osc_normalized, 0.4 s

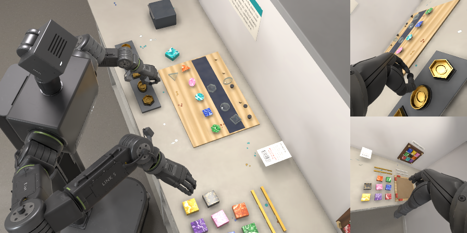R 473 -166 449, 0 0 -100, 100 0 0, 81, tips 13 -10 103, 18 89 104, 3 90 105, -11 90 102, -24 88 86. L 209 419 52, 0 0 -100, -95 -30 0, 6, tips 15 -25 91, 15 -50 92, 5 -37 55, -9 -35 50, -18 -34 45. Base. Camera 598 -602 1531, -14 51 -85, 97 24 -2

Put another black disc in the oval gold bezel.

[-0.003, -0.001, 0.000, 0.000, 0.000, 0.000, -1.00, 0.000, 0.000, 0.000, 0.000, 0.000, 0.000, 0.000, 0.000, 0.000, 0.000, 0.000, 0.000, 0.000, 0.000, 0.000, -0.077, -0.003, -0.018, 0.000, 0.000, -0.004, 1.00, 0.000, 0.000, 0.000, 0.000, 0.000, 0.000, 0.000, 0.000, 0.000, 0.000, 0.000, 0.000, 0.000, 0.000, 0.000, 0.000, 0.000, 0.000]
